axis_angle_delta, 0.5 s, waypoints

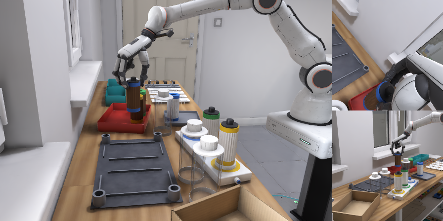R 719 -318 209, -1 0 -100, 99 13 -1, 48, tips 21 31 176, 34 101 178, 9 100 178, -14 60 80, -31 60 72. Base. Camera 1004 760 484, -35 -87 -33, -93 37 3

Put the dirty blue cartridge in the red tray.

position: 0.0 0.0 -8.5; rotation: -0.55 -0.81 -0.21 0.2; gripper: 3.3; thumb: 0.2 3.1 -0.8; index: -0.2 -1.6 -0.3; middle: 0.0 -1.5 -0.5; ring: 0.0 0.0 0.0; little: 0.1 0.0 0.0
base: 0.0 0.0 0.0
